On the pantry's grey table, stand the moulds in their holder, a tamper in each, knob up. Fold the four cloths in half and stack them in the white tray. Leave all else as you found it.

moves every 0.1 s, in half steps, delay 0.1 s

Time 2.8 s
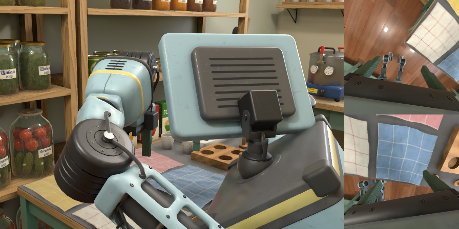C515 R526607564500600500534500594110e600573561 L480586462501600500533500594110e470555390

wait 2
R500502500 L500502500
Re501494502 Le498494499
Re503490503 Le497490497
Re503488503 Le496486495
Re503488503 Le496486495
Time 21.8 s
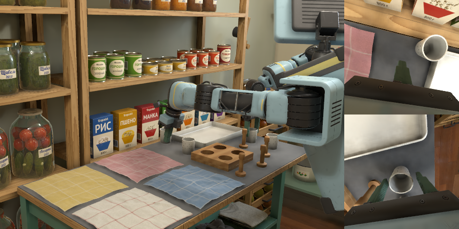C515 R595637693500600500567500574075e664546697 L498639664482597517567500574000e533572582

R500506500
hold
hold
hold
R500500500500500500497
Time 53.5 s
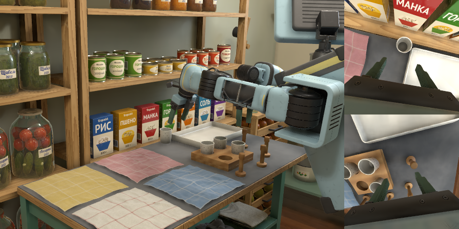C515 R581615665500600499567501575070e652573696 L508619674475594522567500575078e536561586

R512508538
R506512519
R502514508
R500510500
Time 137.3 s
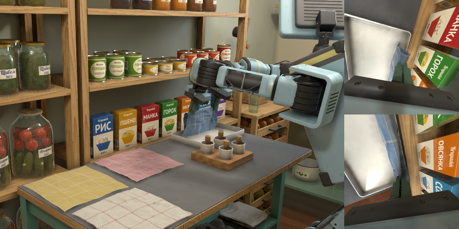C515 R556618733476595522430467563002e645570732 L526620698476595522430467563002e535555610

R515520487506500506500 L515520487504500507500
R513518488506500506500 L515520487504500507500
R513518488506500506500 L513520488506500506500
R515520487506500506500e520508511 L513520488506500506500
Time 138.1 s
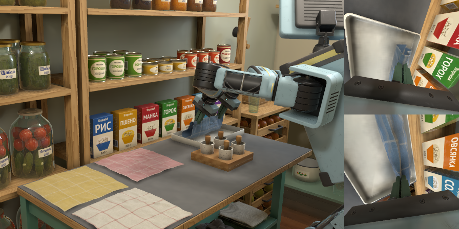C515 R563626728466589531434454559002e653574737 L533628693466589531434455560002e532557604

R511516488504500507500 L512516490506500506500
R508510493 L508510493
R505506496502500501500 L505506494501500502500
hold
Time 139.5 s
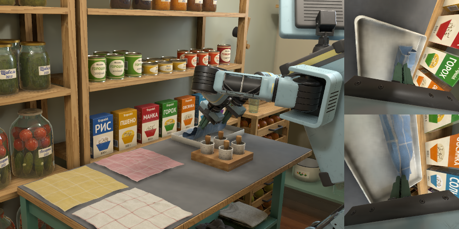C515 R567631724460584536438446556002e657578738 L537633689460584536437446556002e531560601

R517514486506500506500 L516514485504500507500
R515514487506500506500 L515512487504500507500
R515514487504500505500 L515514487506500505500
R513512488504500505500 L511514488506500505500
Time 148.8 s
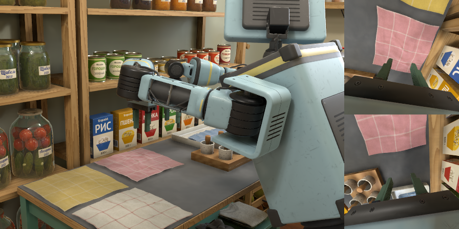C515 R501611649500600500425500566049e577566658 L472613614500600500425500566049e471552537

B500528501
B500527501
B500525500
B500522500
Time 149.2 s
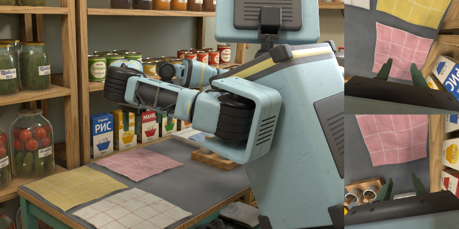C515 R493611640500600500425500566049e569566649 L463613605500600500425500566049e463552528

B499519500
B499517500
B500515500
B500512500
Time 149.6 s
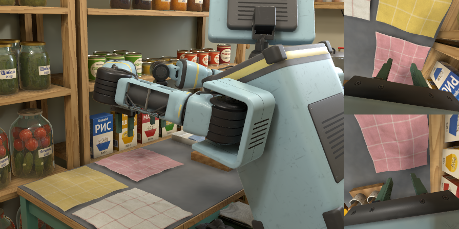C515 R489611635500600500425500566049e565566644 L459613599500600500425500566049e459552523

B500509500
B500506500
B500504500
hold
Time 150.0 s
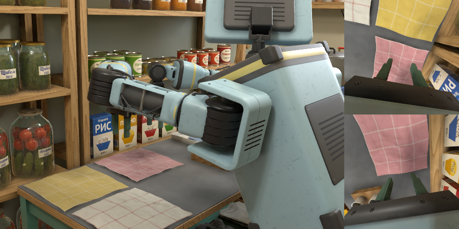C515 R486611632500600500425500566049e562566641 L456613597500600500425500566049e456552520

hold
hold
hold
hold
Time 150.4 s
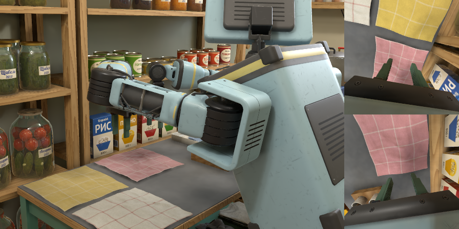C515 R486611632500600500425500566049e562566641 L456613597500600500425500566049e456552520

R500506500 L500506500
R500512500 L500512500
R502524499 L501524502
R502534501 L501534502
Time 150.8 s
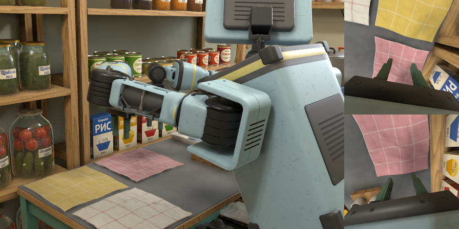C515 R486614632500600500425500566049e562568641 L456615597500600500425500566049e455554520

R504548501 L501548504
R504560501 L499558504
R506568500 L499568504
R506570500500502500500 L499572504
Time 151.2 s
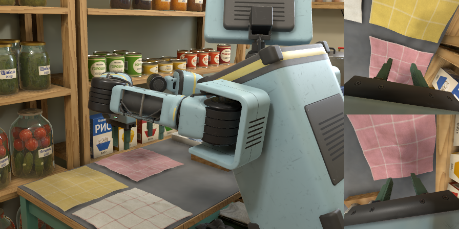C515 R487626632500600500425500566049e563575641 L457628597500600500425501566049e456560521

R506568500 L499568504500502500500
R504560501e503524497 L501558504
R502548501e501516498 L501548502
R502536499 L501536502
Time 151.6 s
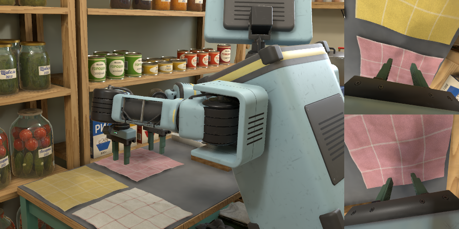C515 R488640632500600500426500567049e564581640 L457641598500600499426501567049e457567523

R502526499 L500526500
R500516500 L500516500
R500512500 L500512500
R500510500 L500510500
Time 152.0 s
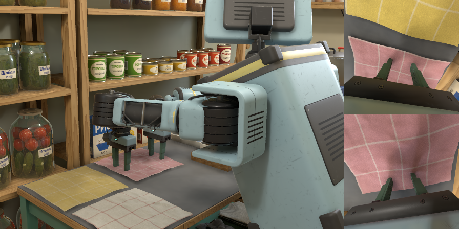C515 R488644632500600500426500567049e564583640 L457646598500600500426501567049e457570524

hold
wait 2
L498502501
R500504500500500500494 L498504501500500500494
hold
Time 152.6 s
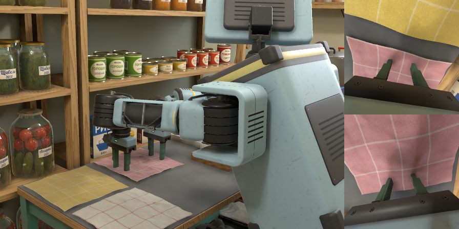C515 R488644632500600500426500567049e564583640 L457646598501600500426501567048e457570524

hold
hold
R500502500500500500495 L498504501500500500495
hold
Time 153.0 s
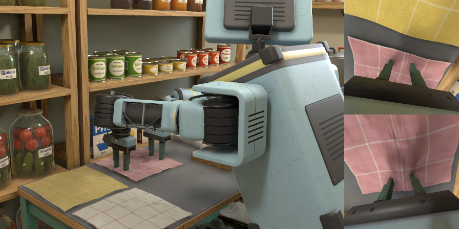C515 R488644632500600500426500567038e564583640 L457646598501600500426501567039e457570524

hold
R500504500500500500495 L500504500500500500495
hold
R500502500500500500495 L500504500500500500495
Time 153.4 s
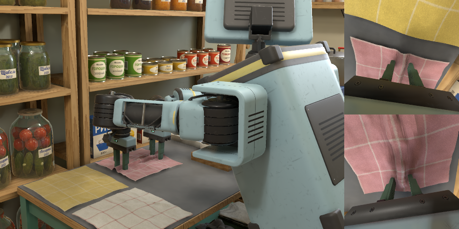C515 R488644632500600500426500567033e564583640 L457646598501600500426501567034e457570524

hold
R499504502500500500494 L500504500500500500494
hold
R500502500
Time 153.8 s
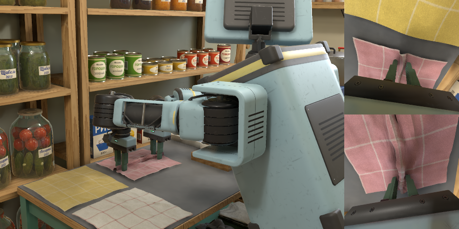C515 R488644632501600500426500567023e564583640 L457646598501600500426501567023e457570524

R500502500500500500496 L498504501500500500495
hold
R501504502500500500494 L500504500500500500495
hold
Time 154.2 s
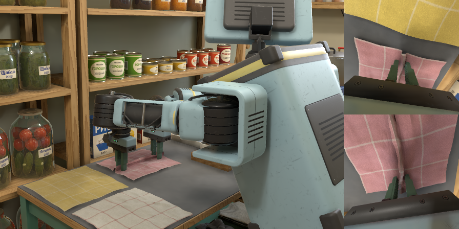C515 R488644632500600500426500567013e564583640 L457646598501600500426501567013e457570524

R500502500500500500496 L500504500500500500496
hold
hold
R501504502500500500495 L500504500500500500495
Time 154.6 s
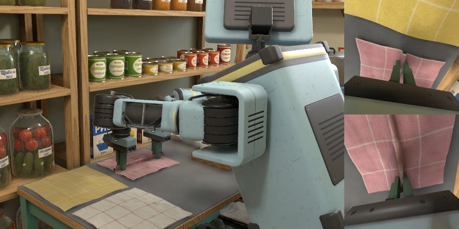C515 R488644632500600500426500567009e564583640 L457646598500600500426501567009e457570524

R501504502500500500495 L500504500500500500495
R501504502
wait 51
R501500502 L500500500
R501494502 L500496500
R501484502 L500484500
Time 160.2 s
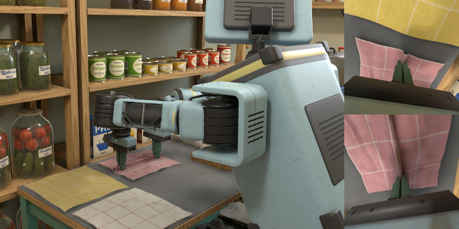C515 R488644632500600500426500567002e564583640 L457646598500600500426501567002e457570524

R498474501 L499474498
R498466501 L499464498
R500460500 L501460498
R499454502 L502454499
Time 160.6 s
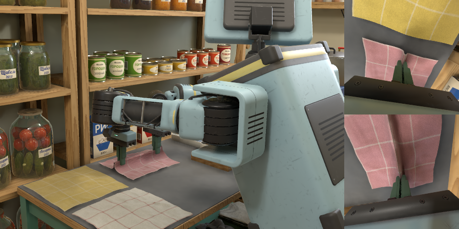C515 R488637632500600500426500567002e564580641 L457638598500600500426500567002e456566523

R499454502 L502454499
R501454502 L501454498
R499452502 L501454498
R498454501e497470503 L501454498e501468496
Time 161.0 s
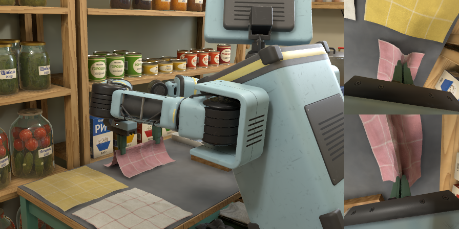C515 R488626632500600500426500567002e564575641 L457628598500600500426500567002e456561521

R498456501 L501454498
R499454502 L500452500
R497454505502500501500 L498452501501500502500
R487456512506500506500 L488454510506500506500
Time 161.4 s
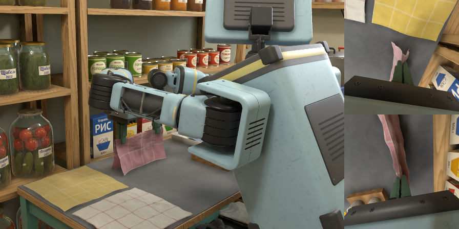C515 R487616633500600501426499567002e563569642 L457617598500600500426500567002e456554521

R477458522510500512500 L479460519509500510500
R470466526512500513500 L470466526512500513500
R469474528515500514500 L469474528514500517500
R472482525513500515500 L472480523513500515500
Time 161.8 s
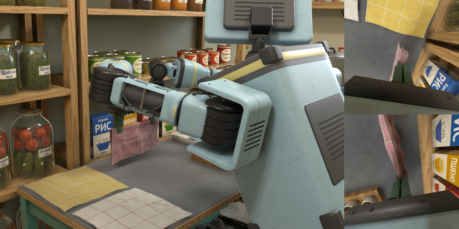C515 R482608638490599509426487566002e562565641 L451610603490599509426487566002e456551521

R475484522510500514500 L477484522512500513500
R481488519509500510500 L480488517509500510500
R485490513506500506500 L485490513507500508500
R490494509504500505500 L490492509
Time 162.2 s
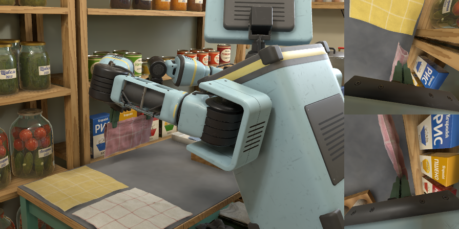C515 R477605642483597516428477565002e562564641 L447607607483597516428476565002e457549521

R494496506503500503500 L494494506503500503500
R499498502502500501500
hold
hold
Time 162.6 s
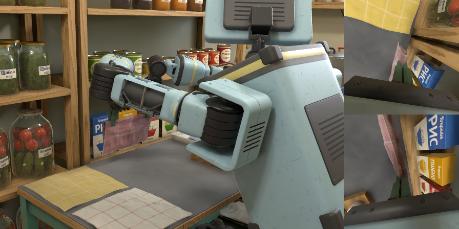C515 R476604643481597517428474565002e562563641 L446606608481597517428474565002e457549521

hold
hold
hold
hold
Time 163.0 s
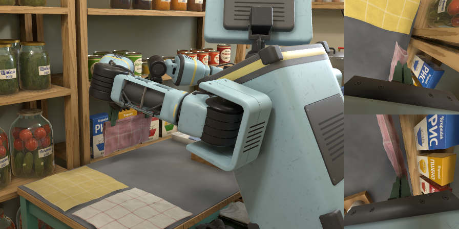C515 R476604643481597517428474565002e562563641 L446606608481597517428474565002e457549521

hold
hold
B500499500
B500497500
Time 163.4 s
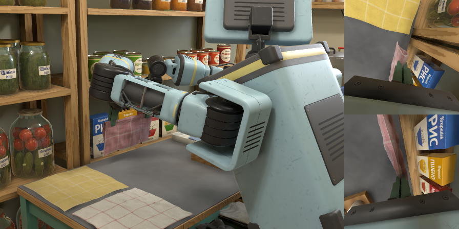C515 R476604643481597517428474565002e562563641 L446606608481597517428474565002e457549521

B500494500
B500491500
B500488500
B500485500
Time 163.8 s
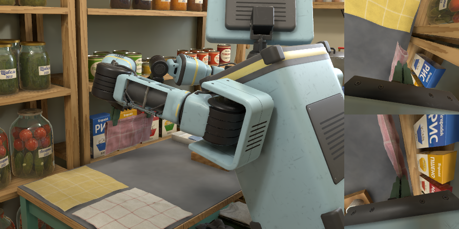C515 R479604646481597517428474565002e565563644 L449606611481597518428474565002e459549524

B501483500
B501481499
B500478499
B500476500
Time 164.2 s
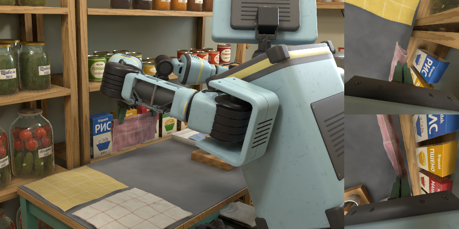C515 R484605652481597517428475565002e571563650 L454606617482597518428475565002e465549530

B501473500
B501471500
B500470499
B500468499
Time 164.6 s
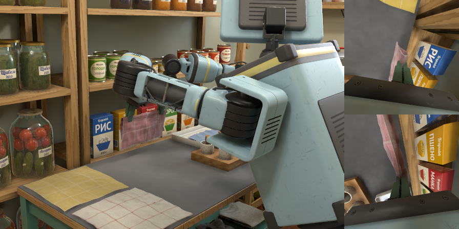C515 R493605662481597517428475565002e579563660 L463606627481597517428475565002e473549540

B501467500
B501465500
B501464499
B501463499
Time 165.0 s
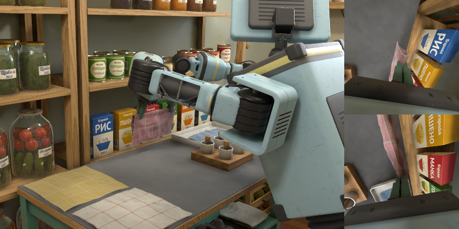C515 R503605674481597517428475565002e589563672 L473606639482597518428475565002e483549552

B501462500
B500461500
B500461500
L500500500 B501461499
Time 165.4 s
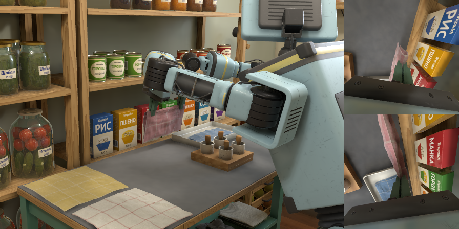C515 R515604687481597517428474565002e601563684 L485606652481597518428474565002e494549565

B501461499
B501461499
B501462500
B501463500
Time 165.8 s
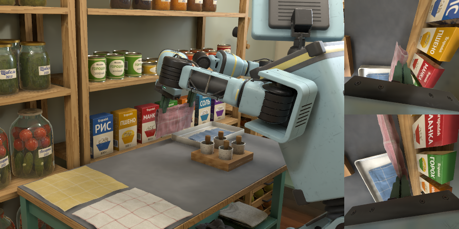C515 R526604700481597517429474565002e612563698 L496606665481597518429474565002e506549578

B500464500
B500464499
B501465499
B501467499
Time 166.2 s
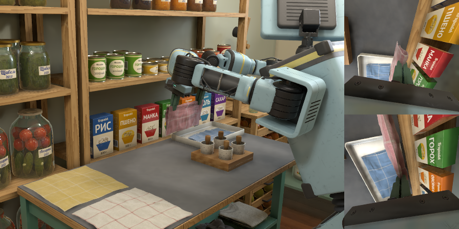C515 R537604712481597517429474565002e623563710 L507606677481597518429474565002e516549590

B500469500
B500471500
B501473500
B501475500
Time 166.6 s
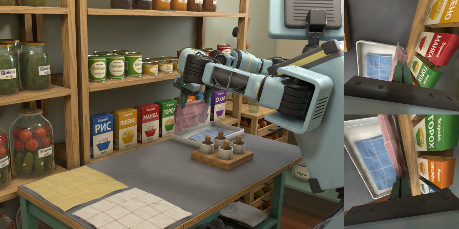C515 R546604722481597517429474565002e632563720 L516606687481597518429474565002e525549600

B500477500
B500479499
B500482499
B501484500
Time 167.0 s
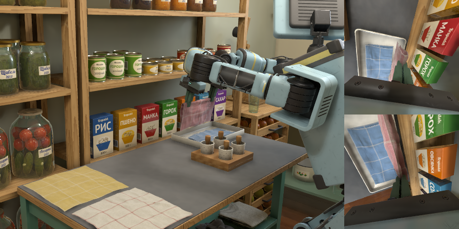C515 R552604729481597517429474566002e638563727 L522606695481597518429474566002e531549608

B501487500
B500490500
B500493500
B500495500
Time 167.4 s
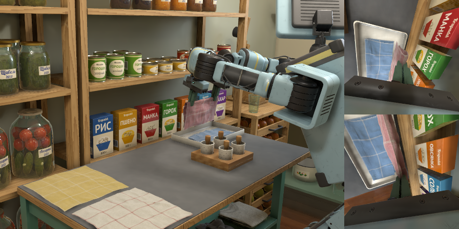C515 R555604733481597517429474566002e641563730 L525606698482597518429474565002e534549611

hold
hold
hold
hold
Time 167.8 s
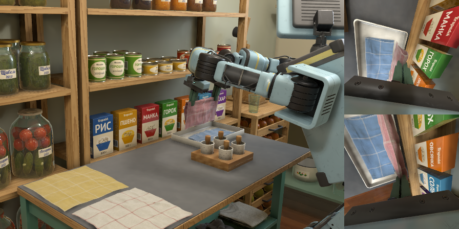C515 R556604733481597517429474566002e642563731 L525606699482597518429474566002e535549612

hold
hold
hold
hold
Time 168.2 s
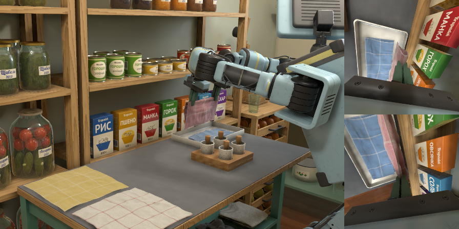C515 R556604733481597517429474566002e642563731 L525606699482597518429474566002e535549612

hold
R499504502 L499502502
R497508503 L497508503
R494514506 L494514506
R488518510 L490520509
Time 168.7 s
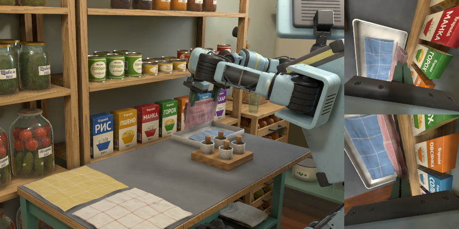C515 R555606734481597517429475565002e641564730 L524608700482597518429474565002e535550613

R486526515500498500500 L487528512500498500500
R484530515 L486532515
R492530509502500501500 L494530508501498502500
R503526497504500505500 L503526497504500505500
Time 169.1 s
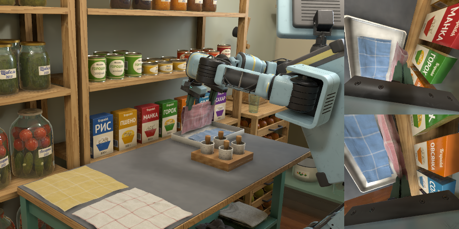C515 R552612737481597518428474565002e639567729 L522614702481597517428474565002e536554615

R512520490504500505500 L511518488504500507500
R515516487506500505500 L515514487506500505500
R516514485506500506500 L517514486506500505500
R516514485504500507500 L516516485506500506500
